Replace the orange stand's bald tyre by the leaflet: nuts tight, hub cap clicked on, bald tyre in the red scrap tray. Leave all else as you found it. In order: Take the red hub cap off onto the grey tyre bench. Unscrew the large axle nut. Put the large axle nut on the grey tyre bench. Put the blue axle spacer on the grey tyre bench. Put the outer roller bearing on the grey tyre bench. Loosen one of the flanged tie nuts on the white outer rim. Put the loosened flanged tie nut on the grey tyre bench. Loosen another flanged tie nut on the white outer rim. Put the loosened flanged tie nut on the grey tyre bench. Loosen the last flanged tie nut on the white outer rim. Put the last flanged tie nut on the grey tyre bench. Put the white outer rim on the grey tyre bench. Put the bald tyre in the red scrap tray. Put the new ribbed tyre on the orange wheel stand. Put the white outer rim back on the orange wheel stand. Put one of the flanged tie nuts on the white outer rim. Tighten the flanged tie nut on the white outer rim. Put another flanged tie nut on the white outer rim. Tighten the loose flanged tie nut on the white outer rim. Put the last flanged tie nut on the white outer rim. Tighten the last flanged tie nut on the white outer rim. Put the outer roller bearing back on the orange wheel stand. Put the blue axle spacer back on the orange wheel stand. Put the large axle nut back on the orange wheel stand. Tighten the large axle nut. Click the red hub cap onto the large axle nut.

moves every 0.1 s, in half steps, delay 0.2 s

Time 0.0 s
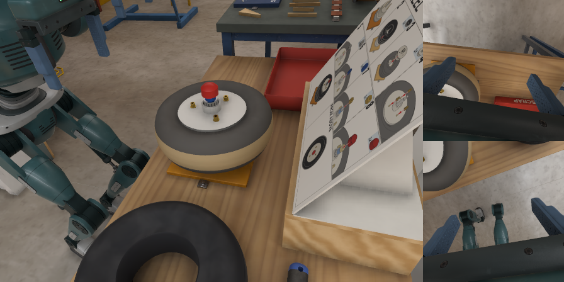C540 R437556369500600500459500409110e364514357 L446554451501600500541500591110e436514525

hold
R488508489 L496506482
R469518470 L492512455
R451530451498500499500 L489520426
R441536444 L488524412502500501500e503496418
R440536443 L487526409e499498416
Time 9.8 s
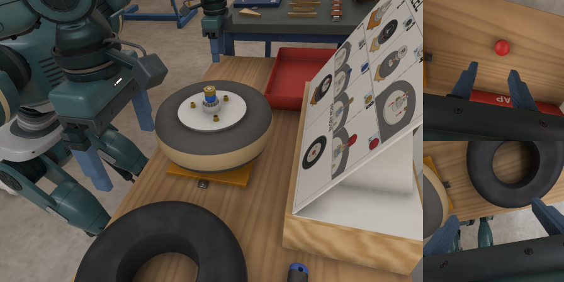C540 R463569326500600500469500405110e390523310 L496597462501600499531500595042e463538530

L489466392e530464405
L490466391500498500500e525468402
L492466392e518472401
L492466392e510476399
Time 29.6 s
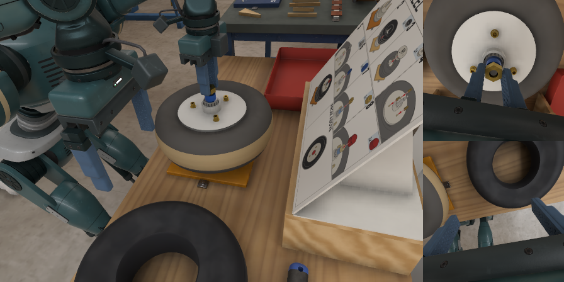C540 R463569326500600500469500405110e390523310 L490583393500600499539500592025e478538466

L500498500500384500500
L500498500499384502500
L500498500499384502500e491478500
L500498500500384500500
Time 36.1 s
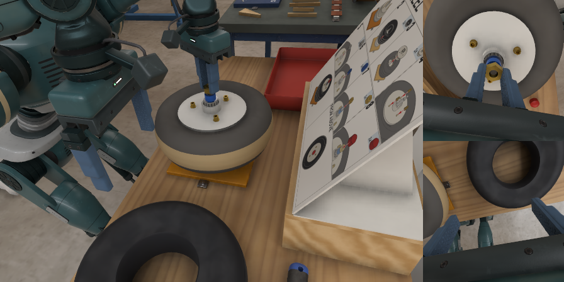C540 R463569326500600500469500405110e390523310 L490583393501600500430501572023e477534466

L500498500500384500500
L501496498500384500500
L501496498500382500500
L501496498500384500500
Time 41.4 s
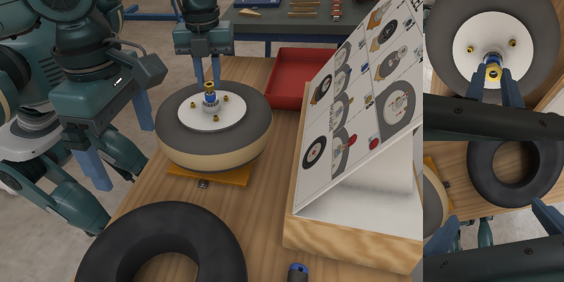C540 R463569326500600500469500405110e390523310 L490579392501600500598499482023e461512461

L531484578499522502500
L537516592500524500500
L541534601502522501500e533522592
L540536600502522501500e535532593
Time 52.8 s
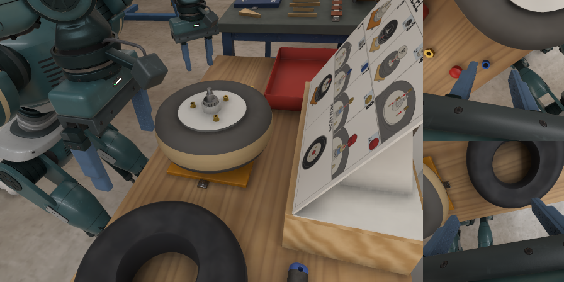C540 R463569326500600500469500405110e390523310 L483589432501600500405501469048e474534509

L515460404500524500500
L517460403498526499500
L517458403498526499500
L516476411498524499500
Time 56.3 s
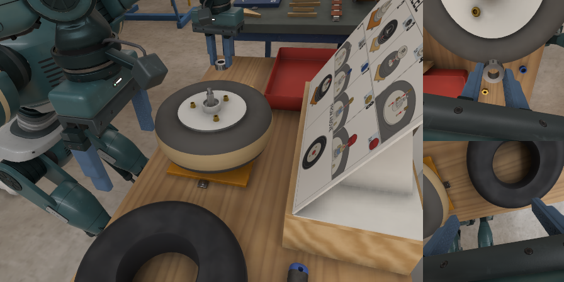C540 R463569326500600500469500405110e390523310 L499585426501600500415501553030e478539501

L526550593500524500500
L523562585502526501500
L518578564502526501500
L512592545500526500500
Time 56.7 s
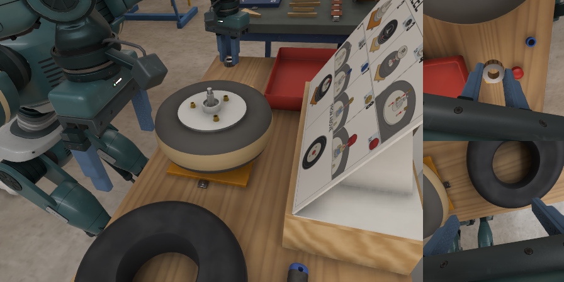C540 R463569326500600500469500405110e390523310 L504594444501600499424501565030e475544514

L506598523500524500500
L502594508500522500500e502532505
L500580500500518500500e505522496
L501566498500514500500
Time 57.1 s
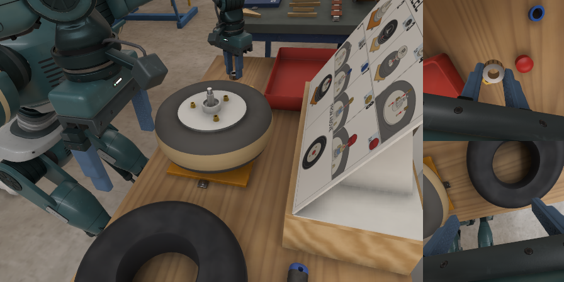C540 R463569326500600500469500405110e390523310 L507614455500600500439500579030e473555521

L500550500498510499500
L500534500498506499500
L500518500
hold
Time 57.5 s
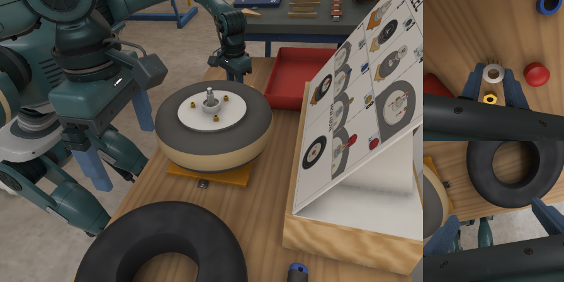C540 R463569326500600500469500405110e390523310 L507627455500600500447500585030e474558521

hold
L500504500500500500518
hold
hold
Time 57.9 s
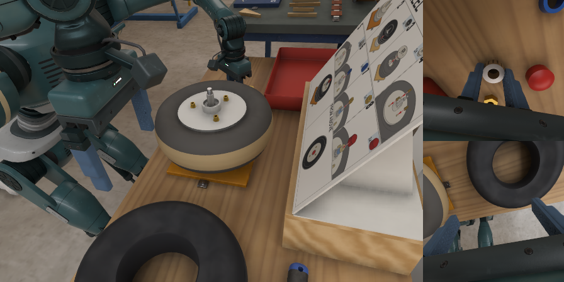C540 R463569326500600500469500405110e390523310 L507629455501600500448500585030e474559521

hold
L498492499
L500464500500508500500
L500430500500516500500
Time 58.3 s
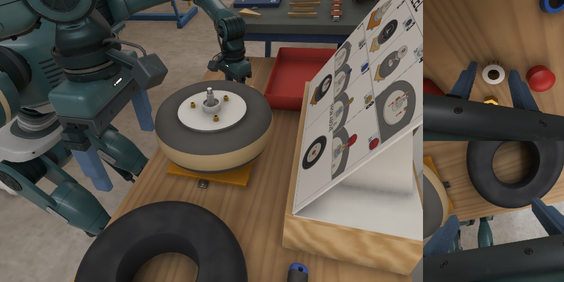C540 R463569326500600500469500405110e390523310 L507629455501600500448500585048e474559521

L501404498500524500500
L498394495500528500500
L497394480500530500500
L494402460500530500469e511456467
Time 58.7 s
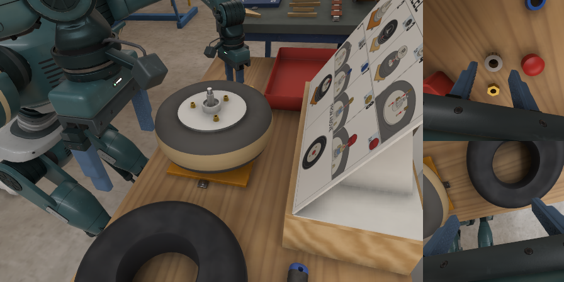C540 R463569326500600500469500405110e390523310 L507617454501600500457501590048e473555522

L490420434502530501500e520454441
L488440412502530501500
L484458399500530500500
L484466394498530499500
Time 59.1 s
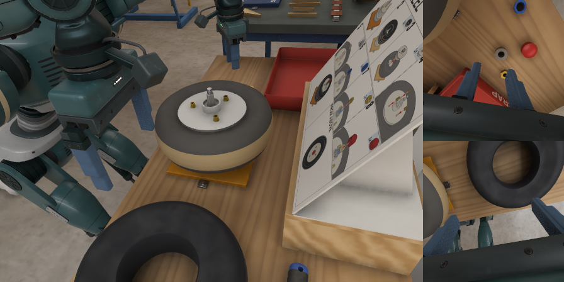C540 R463568327500600500469500405110e390523310 L506596447501600500477501597034e475546515

L484468394500530500500
L484470394500530500500
L484470394500530500500
L484478399498530499500e497480399
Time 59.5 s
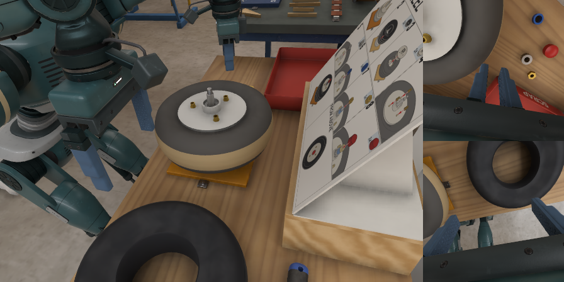C540 R463569326500600500469500405110e390523310 L502588425500600500499500600017e480541496

L486506416498528499500e496496421
L491536441498524499500
L498546470500518500500
L501538489500512500500
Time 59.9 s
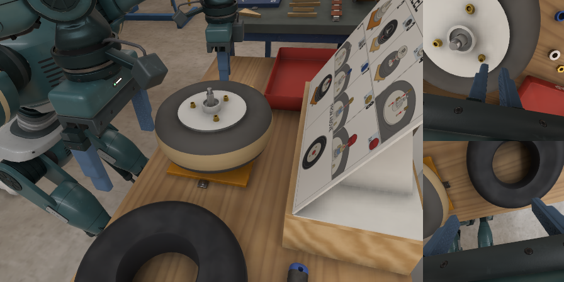C540 R463569326500600500469500405110e390523310 L499584404500600500521500598017e480539476

L500530500498508499500
L499526502
L499516502
hold
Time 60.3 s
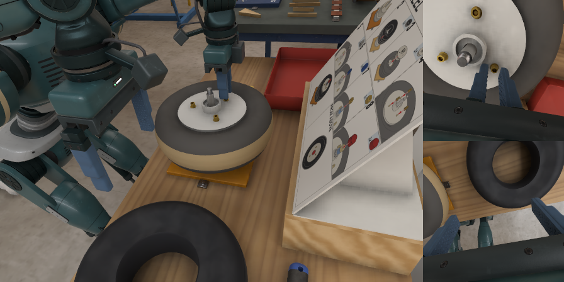C540 R463569326500600500469500405110e390523310 L499593400500600500531500595017e481543473

hold
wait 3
L501498498
hold
hold
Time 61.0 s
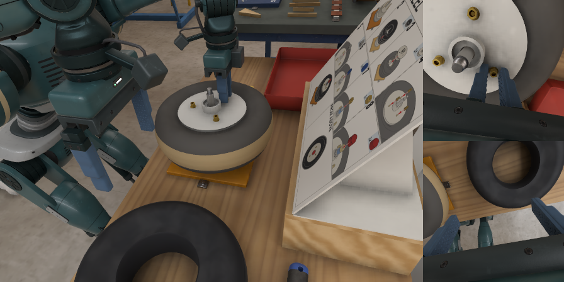C540 R463569326500600500469500405110e390523310 L499595400500600499531501595017e481544473

hold
L501500503501506498500
L501500503503508499483
L502500501502506501500
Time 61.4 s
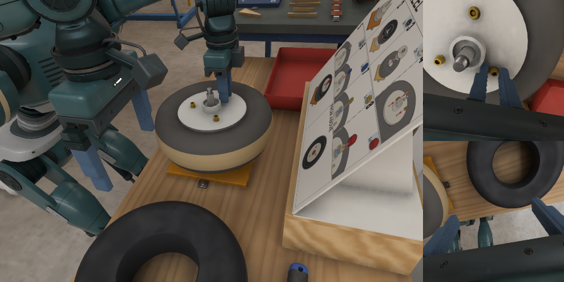C540 R463569326500600500469500405110e390523310 L499595400501600500532500595017e481544473

hold
L500500500
L500500500498494499500
L500500500498456499500
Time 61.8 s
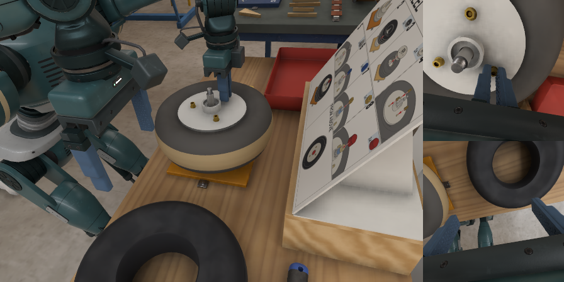C540 R463569326500600500469500405110e390523310 L499594400500600500535500594009e481544473

L500500500500414500500
L500500500500390500500
L500500500500386500500
L500500500500384500500e496484500
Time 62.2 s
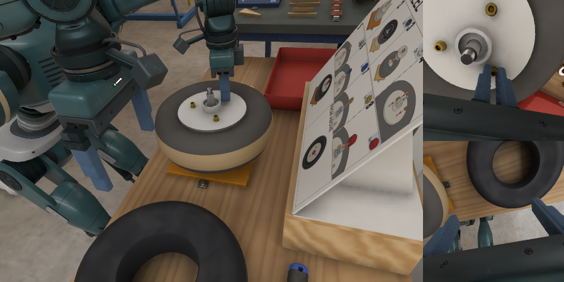C540 R463569326500600500469500405110e390523310 L499594400501600500495500600009e481543473

L500500500500384500500
L500500500500384500500
L500500500500384500500
L500500500500384500500
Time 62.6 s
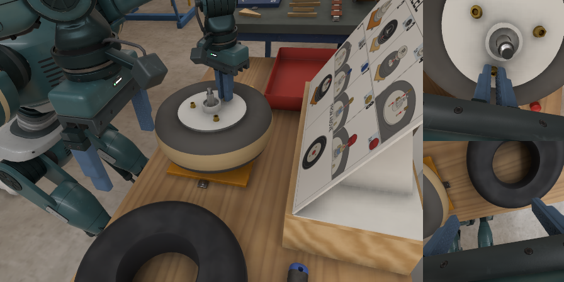C540 R463569326500600500469500405110e390523310 L499594400501600500423500564009e480541473

L500500500500384500500e492478498
L500500500500384500500
L500500500500382500500
L500500500500384500500
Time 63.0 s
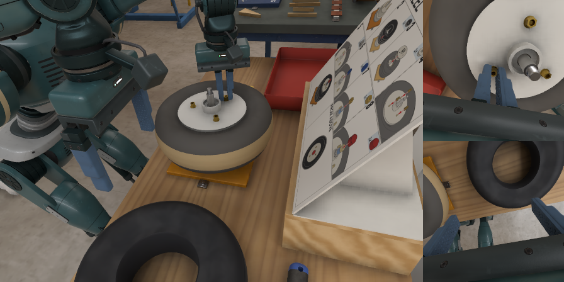C540 R463569326500600500469500405110e390523310 L499594400500600500401500485009e479538473

L500500500500384500500
L500500500500384500500
L500500500500384500500
L500500500500384500500
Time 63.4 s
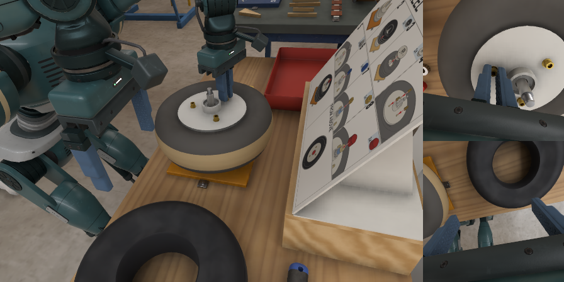C540 R463569326500600500469500405110e390523310 L499594400501600500454500411009e478533472

L500500500500384500500e488476493
L500500500500384500500
L500500500500384500500
L500500500500384500500
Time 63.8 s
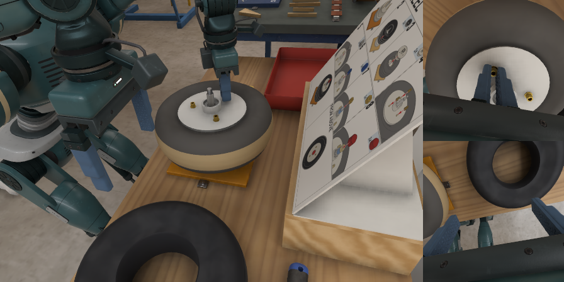C540 R463569326500600500469500405110e390523310 L499594400501600500524500403009e476530471

L500500500500382500500
L500500500500382500500
L500500500500392500510
L500500500500430500509
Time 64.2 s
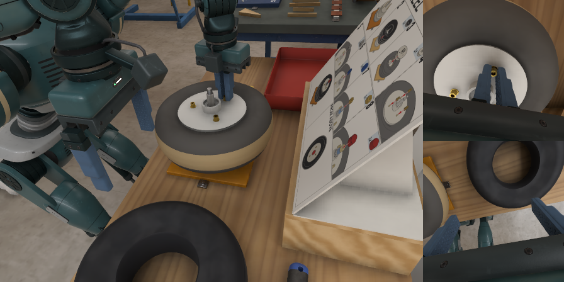C540 R463569326500600500469500405110e390523310 L499594400501600500593499463009e473525469

L500500500500478500500
L502500501500520500500
L502500501500548500500
L500500500500578500500
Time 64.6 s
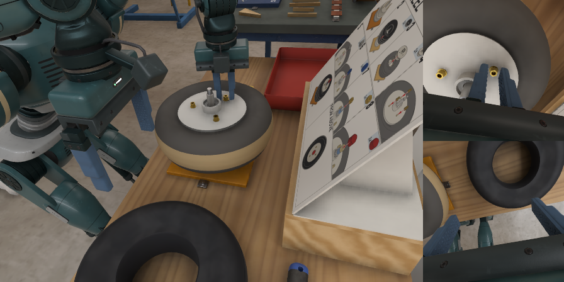C540 R463569326500600500469500405110e390523310 L499594400501600500599499486018e472524469

L500500500500602500500e511516508
L500502500500614500500
L500500500500618500500
L500500500500618500500
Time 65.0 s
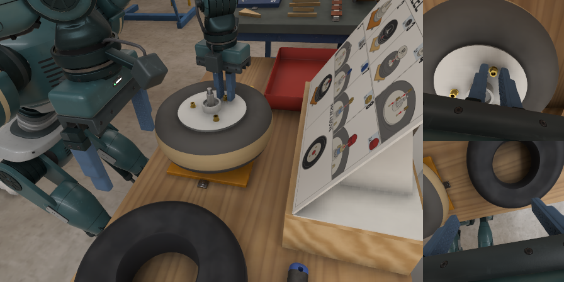C540 R463569326500600500469500405110e390523310 L499594400501600500570499428018e474527470

L500500500500616500500
L500500500500616500500
L500500500500616500500e507514504
L500500500500616500500
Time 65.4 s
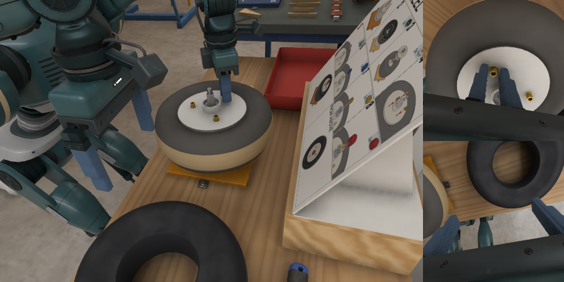C540 R463569326500600500469500405110e390523310 L499594400500600500493500400018e477532472

L500500500500616500500
L500502500500616500500
L500500500500616500500
L498500499500616500500
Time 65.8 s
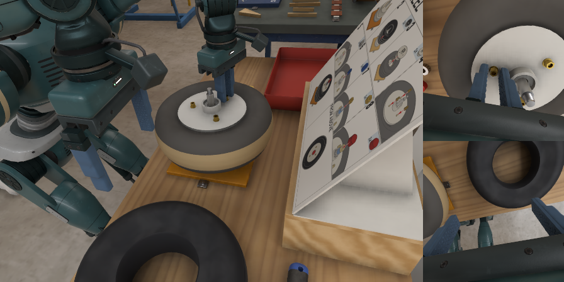C540 R463569326500600500469500405110e390523310 L499594400500600500428500430018e478534472

L500500500500616500500
L500500500500616500500e504512502
L500500500500616500500
L500500500500616500500
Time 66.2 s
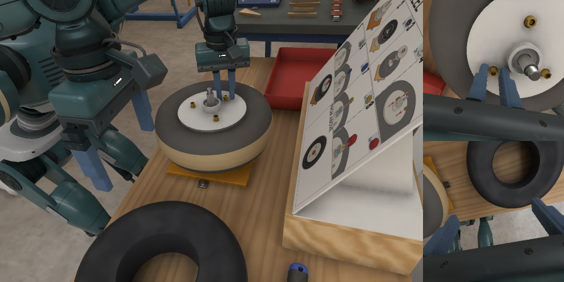C540 R463569326500600500469500405110e390523310 L499594400500600500401500517018e480539473

L500500500500616500500
L500500500500616500500
L500500500500618500500e502508501
L500500500500616500500
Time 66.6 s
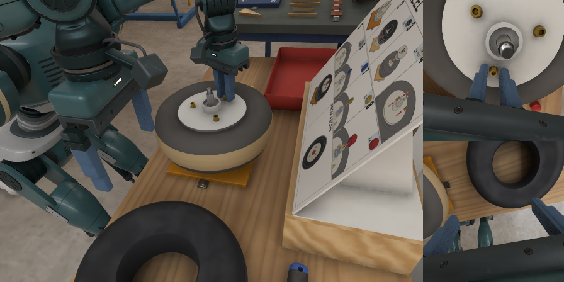C540 R463569326500600500469500405110e390523310 L499594400501600500446500584018e481542473

L500500500500616500500
L500500500500616500500
L500500500500608500482
L500500500500570500500
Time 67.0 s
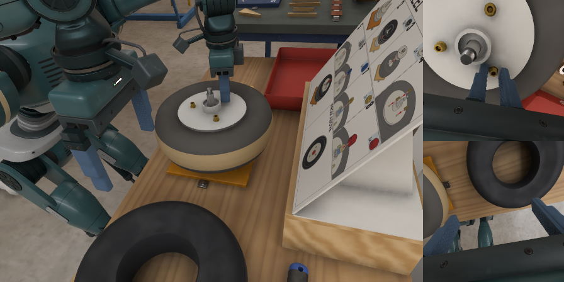C540 R463569326500600500469500405110e390523310 L499594400501600500527500596018e481544473

L500500500500528500500
L500502500500506500500
hold
hold
